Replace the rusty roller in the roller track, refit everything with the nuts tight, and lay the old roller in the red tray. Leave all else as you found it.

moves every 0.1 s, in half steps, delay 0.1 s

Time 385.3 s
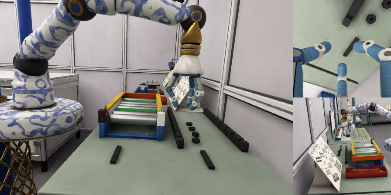C511 R533528384500600500600500496044t500470647i526515646m474515647e452458389

R518504419
R513502441
R508502469
hold
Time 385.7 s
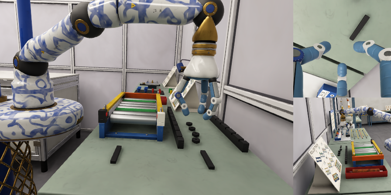C511 R537529366500600500600500496044t500470647i526515646m474515647e458470387

R500500500
hold
hold
B502507500
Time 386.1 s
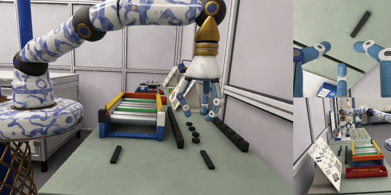C511 R537529365500600500600500496044t500470647i526515646m474515647e459471387

B506521500
R501498507500500500500 B510535500
R501498507 B512545500
B514551500
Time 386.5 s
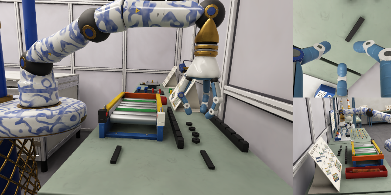C511 R540529374500600500600500496044t500470647i526515646m474515647e462471396

B515554500
B514552500
B513545500
B510536500
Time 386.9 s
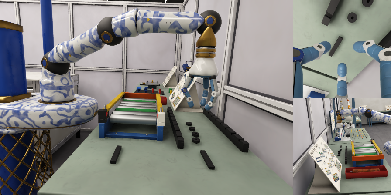C511 R547529396500600500600500496044t500470647i526515646m474515647e469471418

B506522500
hold
hold
R498500495500482500500
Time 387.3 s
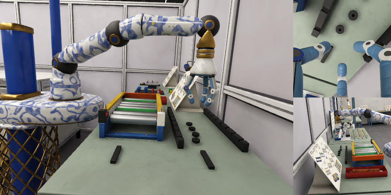C511 R551529407500600499600500496044t500470647i526515646m474515647e472471428

R499500502500460500500
R498500499500442500500
R497502497500430500500
R497502497500422500500
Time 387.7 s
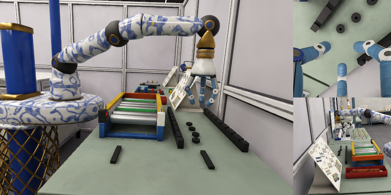C511 R550529406500600500598500522044t500470647i526515646m474515647e472471428

R497502497500420500500
R497502497500418500500
R497506497500422500500
R498524499500436500500
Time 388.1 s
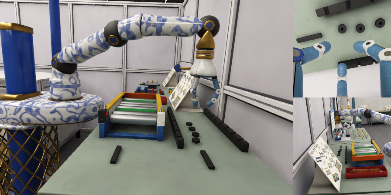C511 R550529405500600500567500574044t500470647i526515646m474515647e471471427

R498546499498452499500
R498562499498474499500
R500568500501492498500e496522477
R500570500
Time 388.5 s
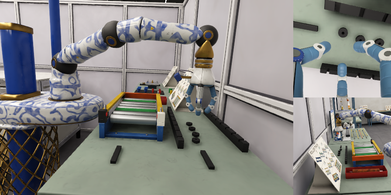C511 R549539405499600500536501593044t500470647i526515646m474515647e470473424

R501570498
R500564500500500500500
R502552501
R500530500
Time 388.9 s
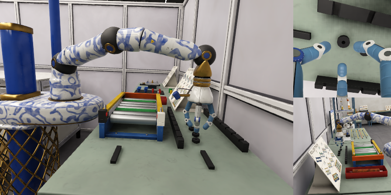C511 R549554405500600500535500594044t500470647i526515646m474515647e471479421

hold
hold
hold
hold
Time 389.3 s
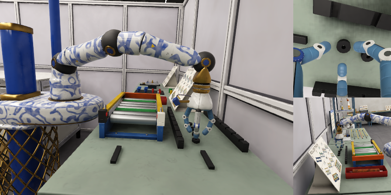C511 R549558405500600500535500594044t500470647i526515646m474515647e471481420

hold
R499498502
hold
R501500503
hold
R500500500
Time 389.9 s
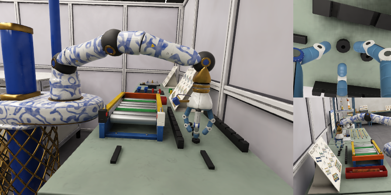C511 R549558405500600500535500594044t500470647i526515646m474515647e471480420

hold
R498506499
R500520500
R500526500
R500522500
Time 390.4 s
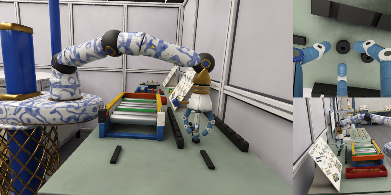C511 R549560405500600500535500594044t500470647i526515646m474515647e471481420

R498518499
R500516500
R500510500
R500504500
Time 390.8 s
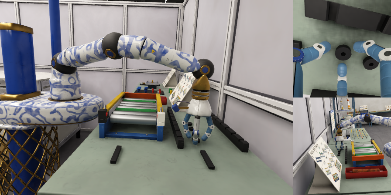C511 R549564405500600500535500594044t500470647i526515646m474515647e471483420

hold
hold
Rt500503500i498499500m503498500
R500500500500502500500t500505500i496498500m505497500
Rt500505500
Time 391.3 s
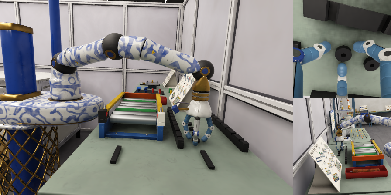C511 R549565405500600500535500593042t500471647i525515646m475515647e471484420

R500500500500502500500t500505500i496498500m505497500
R500498500500504500500t500505500i496497500m505497500
Rt500504500
R500500500500502500500t500501500i500499500m501499500
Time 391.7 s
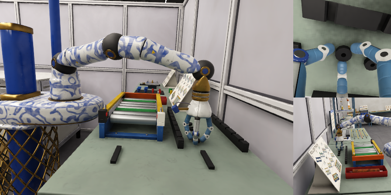C511 R549565405500600500538500593030t500478647i521512646m481511647e472484420

R500500500500502500500t500504498i495497498m506497497
Rt500501500i498499500m501500500
Rt500503499i496498499m505498498
Rt500507498i492496497m509495497
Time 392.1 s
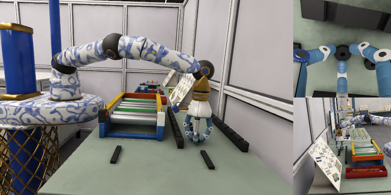C511 R549565405500600500539500592026t500479646i520511646m482510646e472484420

Rt500510496i487493494m514492493
R500494500t500508497i489494495m511493495
R500472500t500506497i491495496m508495496
R500444500t500504498i493497497m505497497
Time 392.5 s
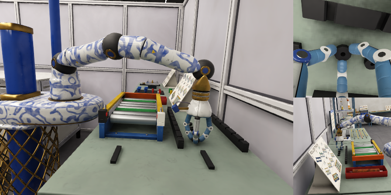C511 R549564405500600500539500592023t500481646i519510646m484509646e472483420

R498418499t500503499i495498498m504498498
R497398501t500502499i496498498m503498498
R497390501t500504498i494496497m506497497
R491394501500496500500i493496497
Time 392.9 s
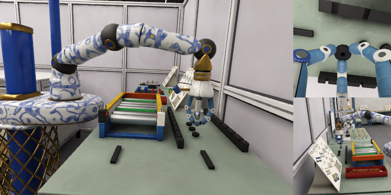C511 R549545405500600500539500592025t500480646i519511646m483509646e470475422

R464406505500484500500t500506497i491495496m509496496e461436489
R433428512500472500500t500509497i488494495m511494495e428416469
R408458515500462500500i487493494m512494495e407412463
R396488518501456503500t500509496m512494494e399422468
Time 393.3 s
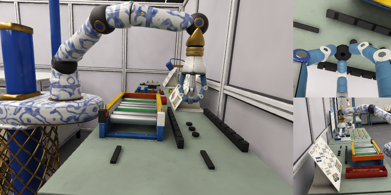C511 R539526407501600499524500597023t500481646i519510646m484509646e461461420

R389502520501452503500t500508496i488493494m511494495e399432477
R387504519501452503500t500506497i490494495m509496496e400440486
R386506521501452503500t500505498i491495496m508496497e403448493
R389506520501454503500e407454501
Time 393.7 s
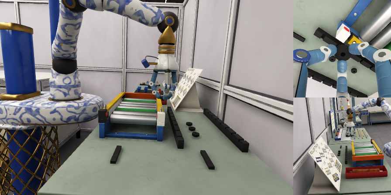C511 R515527411501600499489501599023t500481646i519510646m484509646e438445415

R389506520501452503500t500507497i490494495m509496496e406458508
R389504518501452503500e407462512
R387504517501452503500t500506498i491495496m508496496e406468518
R389506518501454503500e405474522
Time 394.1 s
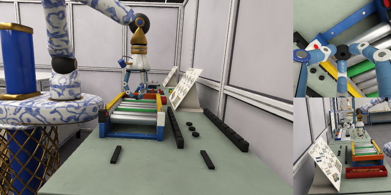C511 R490528415501600499455501589023t500481646i519510646m484509646e417434417

R389506520501454503500e405480522
R396504518502456501500m507497497e406490518
R412504514502464501500t500505498i493496497m506497497e418500510
R436504509501474503500t500504498i493497497m506498498e438508503
